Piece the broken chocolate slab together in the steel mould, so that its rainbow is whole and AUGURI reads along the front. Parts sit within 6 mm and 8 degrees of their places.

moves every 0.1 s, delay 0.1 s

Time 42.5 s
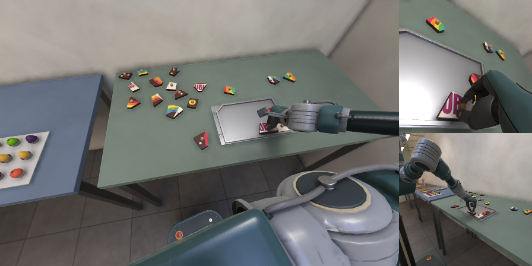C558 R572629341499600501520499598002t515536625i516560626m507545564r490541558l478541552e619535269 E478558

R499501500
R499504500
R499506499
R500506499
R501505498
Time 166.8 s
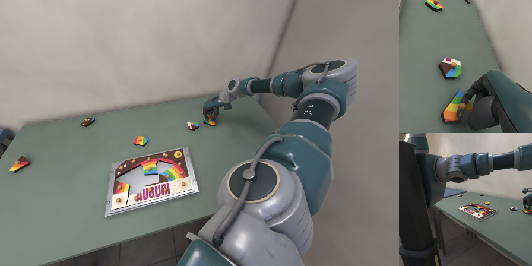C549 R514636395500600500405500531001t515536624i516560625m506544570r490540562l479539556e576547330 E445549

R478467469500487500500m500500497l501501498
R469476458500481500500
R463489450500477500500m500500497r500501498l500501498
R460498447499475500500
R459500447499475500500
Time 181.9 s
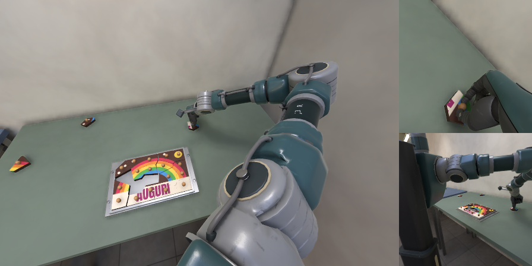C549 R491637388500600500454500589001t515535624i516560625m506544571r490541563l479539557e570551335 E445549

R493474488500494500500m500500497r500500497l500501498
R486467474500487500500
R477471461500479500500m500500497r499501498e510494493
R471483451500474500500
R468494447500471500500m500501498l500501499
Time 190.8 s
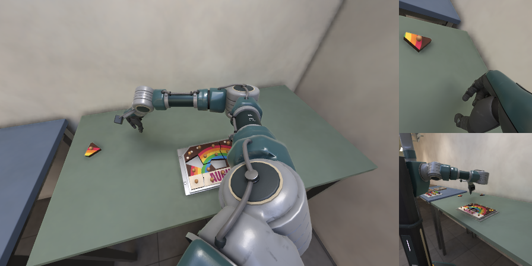C549 R429626367499600500417499556014t515526624i515568626m507543574r490540566l478539560e532573347 E445549

R487499557500530500500
R488500557501529500500
R488501555501528500500
R490505547501524500500
R492509537501520500500
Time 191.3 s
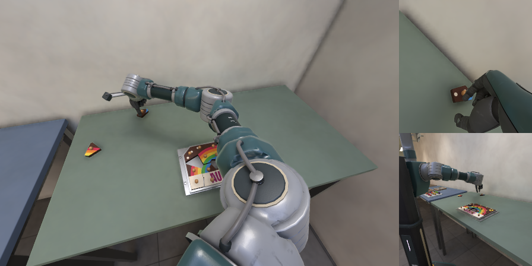C549 R422627400499600499460501591014t515526624i515568626m507543574r490540566l478539560e511576346 E445549

R495512524501513499500
R497512512501507499500
R499508503501503500500
hold
hold
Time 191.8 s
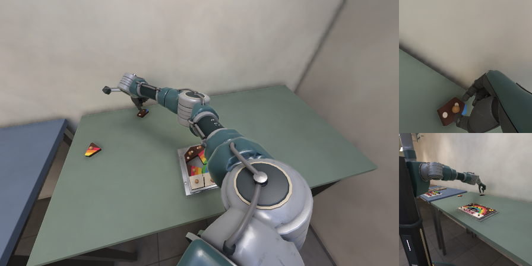C549 R420633412500600499480501598014t515526624i515568626m507543574r490540566l478539560e496576342 E445549

hold
R500505499
R499510499t500503500i500496500
R500512498501500499500t500505500i501494500
R500509498t500505500i501494500
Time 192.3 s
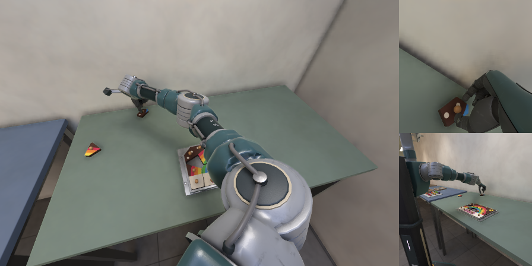C549 R419635412499600499480500598014t515527624i515567626m507543574r490540566l478539560e495577341 E445549

R501506498t500505500i501494500
Rt500505500i501494500
R501500498i500494500
Rt500501500i500497500
Rt500505498i500494498m500500499r500500499l501500499
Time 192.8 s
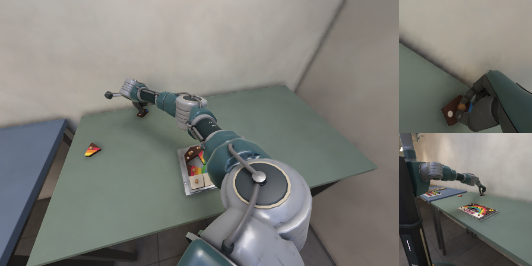C549 R419638412500600500480500598003t515533625i516559626m507543574r490540566l478539560e494578341 E445549

Rt500508497i501492497m500500497r500500497l501500497
hold
Rt500509498i501492498m500500497r500500497
Rt501509498m500500497r500500497l500500498
Rm500500497l500500498
R501498498m500500497r500500497l500500498
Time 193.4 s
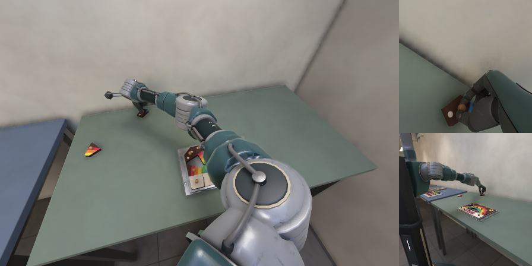C549 R420638412500600500480500598002t515533624i516558626m507543570r490540562l479539556e494578341 E445549

R502490497500499500500m500500497r500501497l501501498
R505481495500497500500e512491507
R514470487500491500500i502491497m500500497l500501498
R526466478500485500500
R539475468500478500500m500501498r500501499l500501499
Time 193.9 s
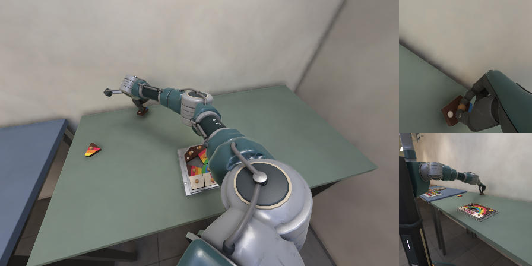C549 R422632410500600500475500597002t515534624i516558626m507544566r490541559l479541553e501576344 E445549

R546487463500474500500
R548496459499471500500
R548498458499471500500
R548499458499471500500
R548500459499471500500
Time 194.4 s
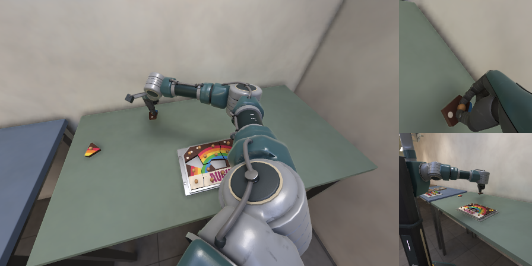C549 R443625393500600501436499577002t515534624i517558626m507544564r490542558l479541552e538571346 E445549

R548500459499470500500
R548500459500470500500
R548499460500470500500
R548499460499471500500
R547499460499471501500e535468476
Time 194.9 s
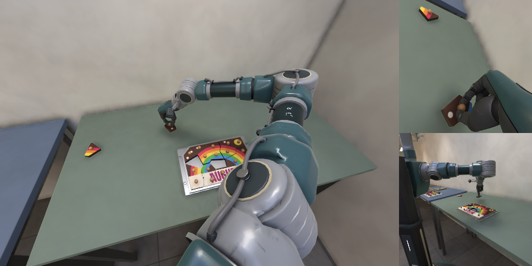C549 R467625373500600501407500536002t515534624i517558626m507544564r490542558l479541552e565555338 E445549

R548500460499471501500e530472475
R548499460499471500500
R548500460500471500500
R547499460500470500500
R547500460499470500500
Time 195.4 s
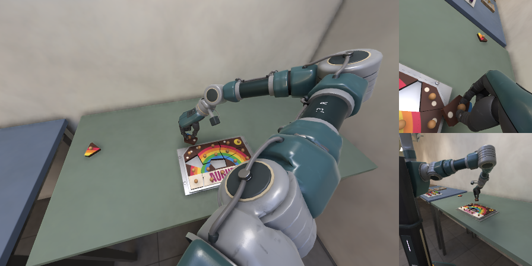C549 R489625356500600500400500492002t515534624i517558626m507544564r490542558l479541552e580540326 E445549

R547500460499471500500
R545501462499472500500
R539505467499476500500
R531511474499481500500
R519516485500488500500
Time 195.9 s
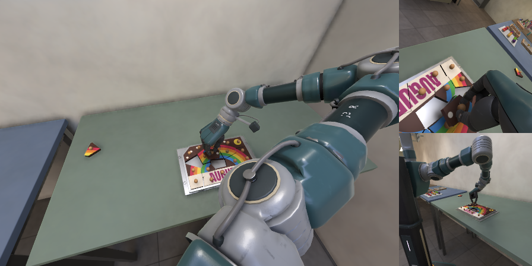C549 R514626336499600499418499443002t515534624i517558626m507544564r490542558l479541552e589534314 E445549

R509516493500494499500
R502510498500498499500
hold
R499500499
hold
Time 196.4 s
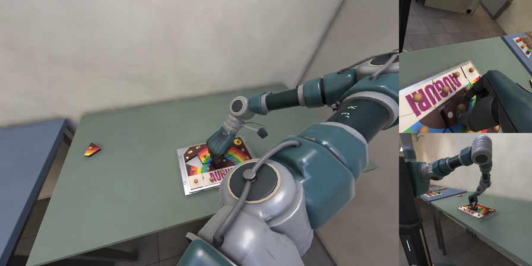C549 R520631331499600499425499434002t515534624i517558626m507544564r490542558l479541552e590535314 E445549

Rt502508498
hold
hold
R499500500
hold
hold
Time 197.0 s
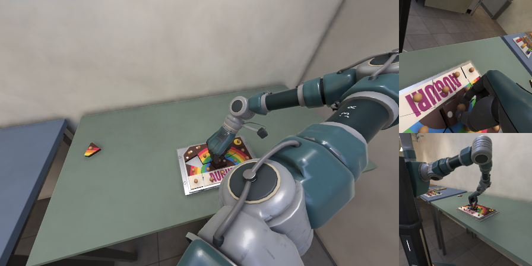C549 R520631332500600499425499434003t516533625i517557626m507544564r490542558l479541552e589535314 E445549

hold
R500499499500500501500
R500500499500501502500
R500502499500501502500
R500504499
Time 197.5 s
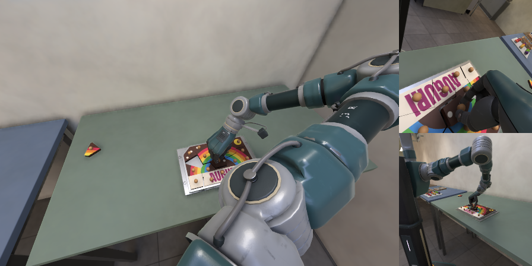C549 R520632332498600499425498434003t516533625i517557626m507544564r490542558l479541552e590535314 E445549

R499505499
R499505499
R499505499
R500505499
hold
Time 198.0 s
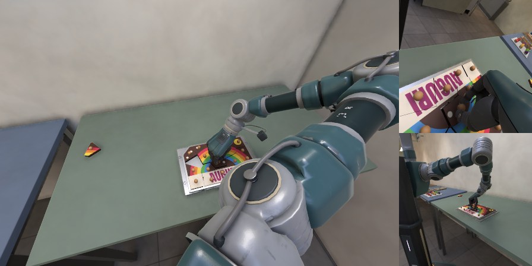C549 R519634332497600499424497435003t516533625i517557626m507544564r490542558l479541552e589536315 E445549

R499502499
hold
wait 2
R500499499t501504499i500496499
Rt501500500i500499500
R499498499t500499500i500501500
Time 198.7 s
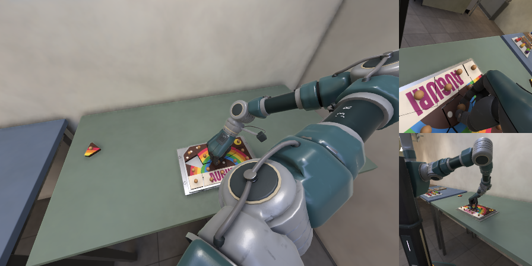C549 R520635332497600499424497435003t516533625i516558626m507544564r490542558l479541552e589537315 E445549

R499497499t500498500i500501500
R499494499t500498500i500502500
R499491499t500497500i500503500
R495486500500501500500t499493499i499509499m500500502r500500502l500499502
R488484501500503500500t499496499i499508499m500500504l500498503
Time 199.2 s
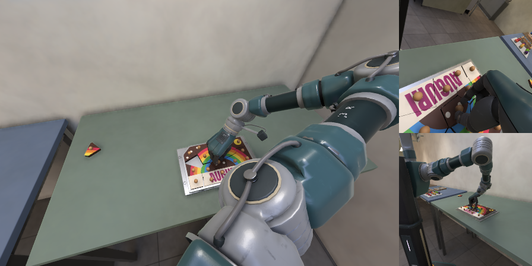C549 R519633332497600499424497435007t516530625i516560626m507544564r490542558l479541552e589536314 E445549

R471486503500508500500t499498500m500499504r500499506l500499502
R454491505500513500500i499502500m500500503l501498503
R441495507501517500500m500498504r500499505l501498503
R436498508501518500500m500499504
R435499508500519500500i500499500l500500502
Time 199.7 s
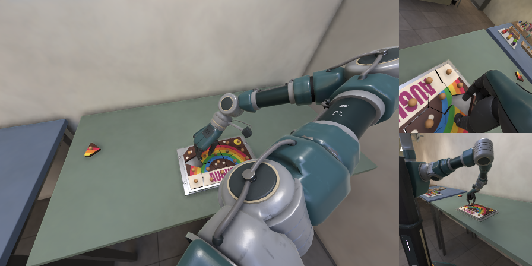C549 R503627334497600499415498448015t515526625i515568626m507544569r490541564l479539557e586537320 E445549

R434499507500519500500m499500502
R434499507500519500500m499501502r500500501
R434499507501519500500l500501501
R434500508501519500500
R435500508501520500500
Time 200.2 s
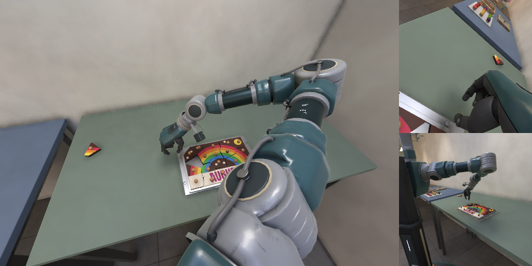C549 R470627337498600499403498478014t515526625i515568626m506543573r490540566l479539559e570551335 E445549

R435499508501520500500m500500501e450535522
R435499508501519500500
R434499508501519500500
R435500508501519500500
R435499509501520500500
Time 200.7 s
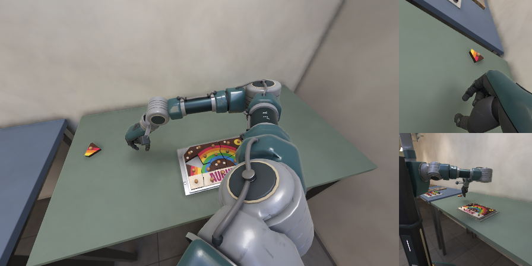C549 R437627341499600499401499511014t515526625i515568626m506543574r490540566l479539559e544569346 E445549

R436499509501520500500
R436499508501519499500
R436499508501519499500e430511491
R436500508501519500500e430506486
R439501508501518500500e433502482
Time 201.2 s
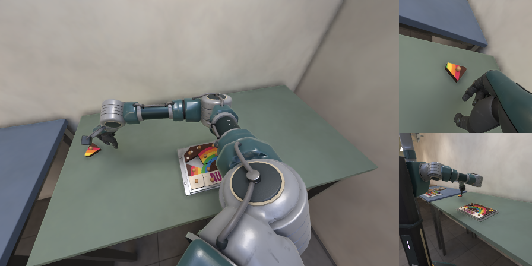C549 R405627345500600499410500543014t515526625i515568626m506543574r490540566l479539559e510580345 E445549

R447504507501516500500
R457508506501513500500
R472512504501509500500
R484512502501505500500
R494508501
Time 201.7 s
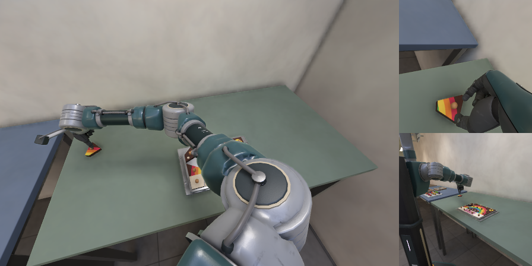C549 R380630348499600498423501564014t515526625i515568626m506543574r490540566l479539559e484581335 E445549

R499503500501501500500
hold
hold
hold
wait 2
R501499498
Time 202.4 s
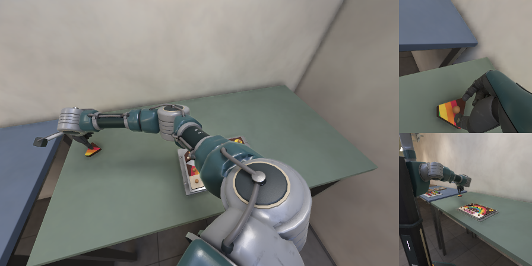C549 R379633349500600499424500565014t515526625i515568626m506543574r490540566l479539559e482582333 E445549

hold
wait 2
R501505499
R501510498t500504500i500497500
R501512498t500506500i500494500
R500509498t500506500
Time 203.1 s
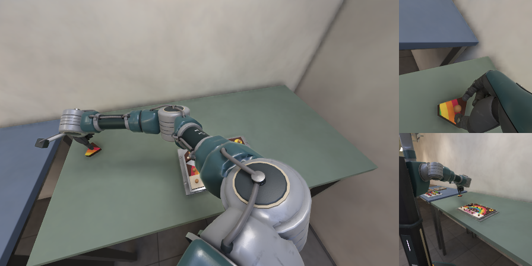C549 R379635349500600499424500565013t515527625i515567626m506543574r490540566l479539559e482583333 E445549

R500505499t500506500i500494500
R500503499t500505500i501494500
Rt500505500i501494500
Rt500504498i501495498m500500499r500500499
Rt501508497i501493497m500500497r500500497l500500497
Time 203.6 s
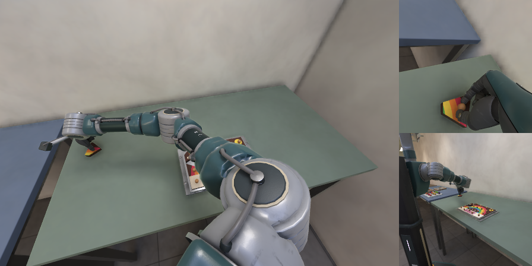C549 R379637349499600499424500565003t515534625i516560626m506543574r490540566l479539559e482584333 E445549

hold
Rt501510498i501492498m500500497r500500497
Rm500500497r500500497l501501498
Rt500509498i501491498m500500497l501501498
R502494498m500500497r500500497l501501498
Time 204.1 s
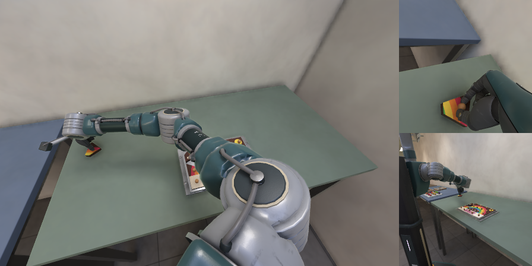C549 R379638349500600499424500565001t515535625i516559626m506544571r491540562l479539556e482584332 E445549

R504485498500499499500m500500497r500500497l500500498
R514474497500496500500
R530466495500491500500t501508497m500500497r499501498l500501498
R549471492500487500500e551490526
R561483490500483500500e564491525
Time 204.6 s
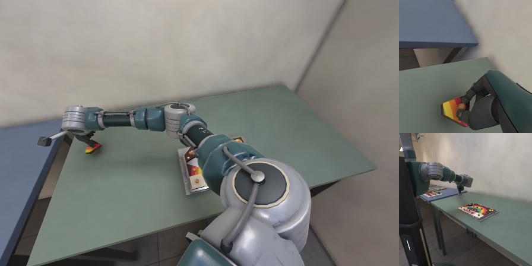C549 R385629348500600499421500561001t515535625i516559626m506544567r490540559l479540553e489582337 E445549

R568495489500481500500m500501499r500501499e570493520
R569500488500480500500e573491514
R569501488499480499500e573486509
R569501488499479499500
R569500489499479499500
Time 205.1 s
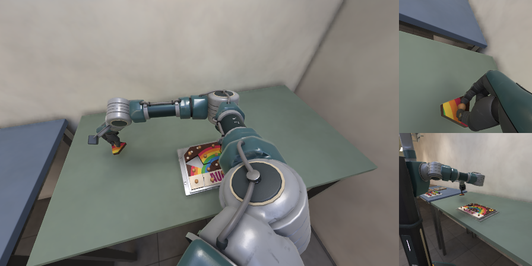C549 R417625344499600500406499533002t515535624i516559626m506545565r490542558l479541552e523577347 E445549

R569500489500480500500
R569500488499480500500
R570500488499480500500
R569500489499480500500
R569500489500480500500
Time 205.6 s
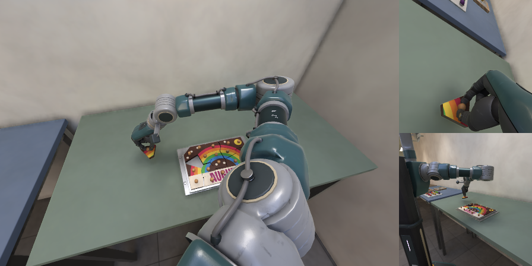C549 R451625339499600499400499499002t515535624i516559626m506545565r490542557l479541552e557562342 E445549

R569500489499480499500t502509498r500501500
R568500489499480499500
R562503490499482500500e532469470
R553508492500485501500
R538513494500489500500
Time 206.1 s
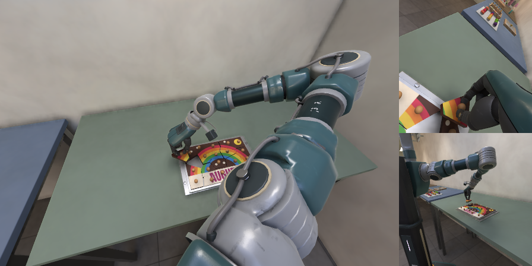C549 R485625335500600499406500466002t515535625i516559626m506545565r490542558l479541552e578542328 E445549

R521517497499494499500
R508514498499497499500
R502508499
R500502499
hold
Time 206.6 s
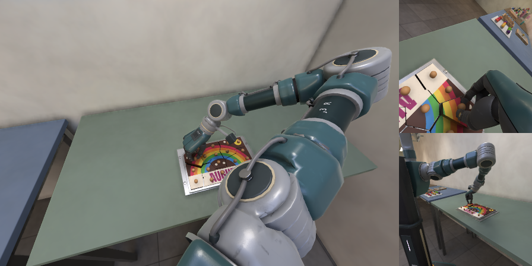C549 R496632333500600499410499456002t515535625i516559626m506545565r490542558l479541552e582540325 E445549

hold
hold
hold
R499499499
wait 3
R499500498499500502500
R500500498498500504500
R500502499498500504500
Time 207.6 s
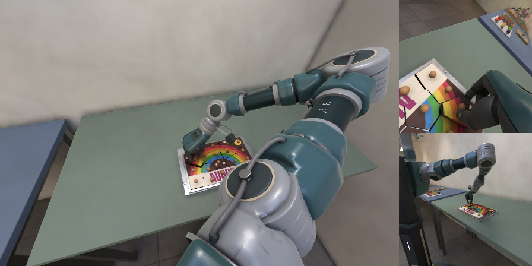C549 R496632333499600498410498456002t515535625i516559626m506545565r490542558l479541552e581540325 E445549

R500504499
R499505499
R499505499
R500505499
R500504498
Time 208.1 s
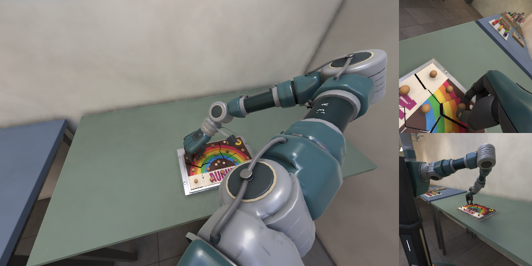C549 R495634333496600496410495456002t515535625i516559626m506545565r490542558l479541552e581541325 E445549

R499503498
R499502499
R499501499
hold
R500500499
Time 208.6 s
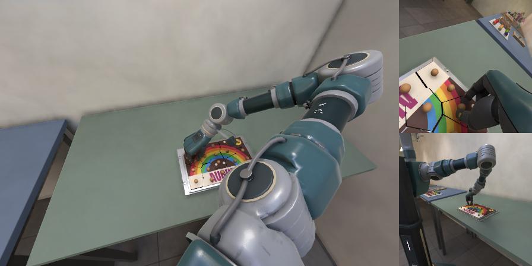C549 R495635333496600496410495456002t516534625i516559626m506545565r490542558l479541552e581542326 E445549

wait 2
Rt501504499i501496499
R500499499t500499500i500499500
Ri500501500
R499497499t500498500i500501500
R499494499t500498500i500502500
R500490499t500497500i499503500
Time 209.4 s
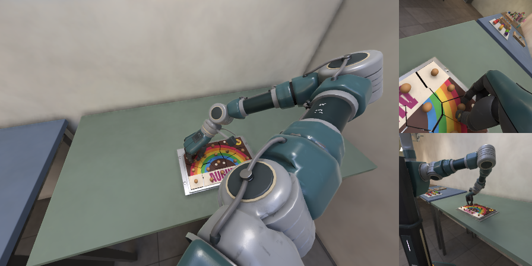C549 R496635333496600496410495456005t516533625i516560626m506545565r490542558l479541552e581542326 E445549

R501483499500501500500t500493499i499508499m500500502r500499502l500499502
R504476501500504500500i499507499m500501504r500498504l500499504
R514467509500511500500t500496499i500504499m500499506r500498504l500499503
R525460516500519500500t500499500m500500504r500498504
R535462524500527500500t500495500i500505500r500499503l500500502
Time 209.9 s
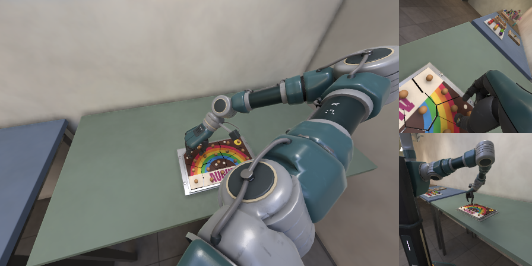C549 R498625335496600496408495462015t515526624i515568625m506545568r490541561l478540555e585537320 E445549

R541469528500532499500t500490500i500511500m500500502l500500503
R544478531500535499500t500485500i500515500m500500502r500500502l500500502
R545485532500536499500t500487500i500512500r500500502l500500502
R545493533500536499500m500499503
R545497534500536498500m500499502r500501501l501499502
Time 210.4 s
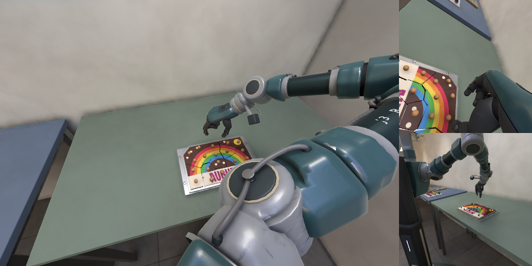C549 R518611350495600499401495516035t515513624i515582625m506544572r490539565l478540558e595524299 E445549

R546499534500536498500
R546499534500537498500
R546500534500537498500
R545500534500536498500e483478510
R544500534500536499500
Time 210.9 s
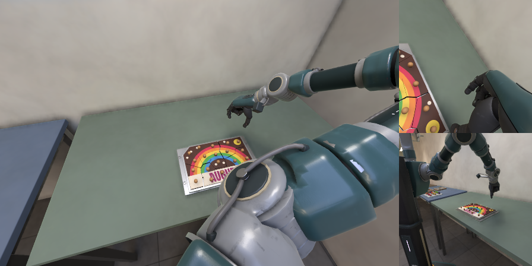C549 R542610368498600500431498572040t515509624i515584625m506544574r490540566l479539560e591512294 E445549

R543500533500535499500
R538500529499532499500
R532500525499527499500
R523500518500519499500
R515500511500513499500
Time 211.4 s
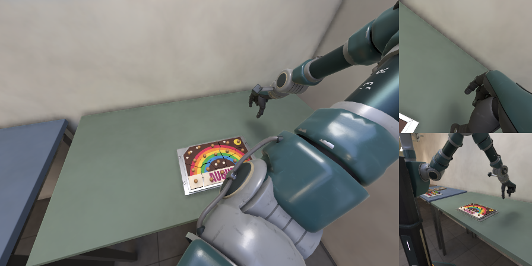C549 R561610383499600500477500597040t515509624i515584625m506544574r490540566l479539560e577501304 E445549

R507500505
hold
R500499499500500500500
hold
hold
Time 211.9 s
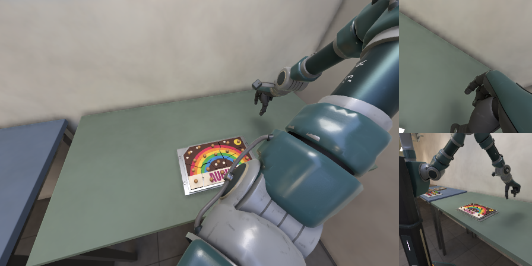C549 R567610387500600500493500600040t515509624i515584625m506544574r490540566l479539560e573500308 E445549

hold
hold
hold
hold
hold
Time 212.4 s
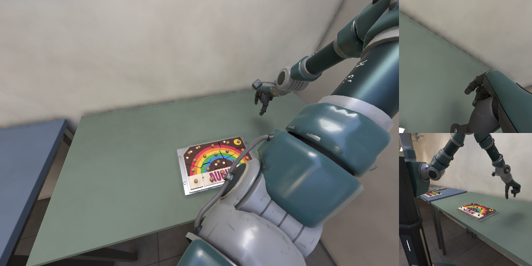C549 R567610387500600500493500600040t515509624i515584625m506544574r490540566l479539560e573500308 E445549

R499500499
hold
hold
hold
hold
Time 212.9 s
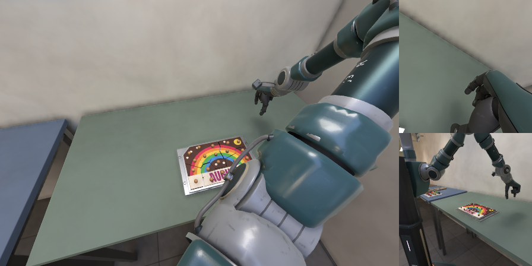C549 R567610387500600500493500600040t515509624i515584625m506544574r490540566l479539560e573500308 E445549

done
